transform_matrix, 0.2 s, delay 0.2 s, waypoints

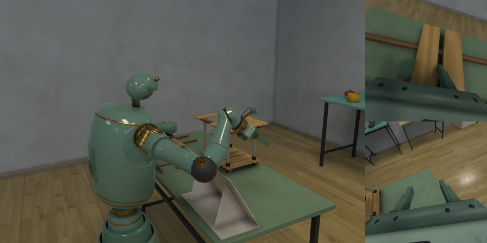R 552 -409 365, 78 -17 -60, -21 -98 1, 66. L 498 696 34, -4 72 -69, 100 5 0, 57. Base. Camera -276 -1424 828, 39 88 -28, 91 -41 -4
right matrix: 0.586 -0.208 0.783 0.552 -0.118 -0.978 -0.171 -0.409 0.802 0.008 -0.598 0.365; gripper: 0.066
left matrix: -0.033 0.999 -0.041 0.498 0.689 0.053 0.723 0.696 0.724 -0.005 -0.690 0.034; gripper: 0.057
base: 0.000 0.000 0.000

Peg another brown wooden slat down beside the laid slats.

left matrix: 0.067 0.996 0.066 0.503 0.687 -0.094 0.720 0.683 0.723 -0.003 -0.690 0.104; gripper: 0.047
